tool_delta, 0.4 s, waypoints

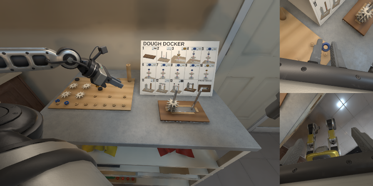R 259 124 74, 0 100 0, 82 0 -57, 110. L -95 276 395, 63 71 32, 45 0 -89, 20. Base. Head 35 40. Camera 413, 0 64 77, 100 0 0

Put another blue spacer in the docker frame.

R500500500 L605582562505500495492 B500500500
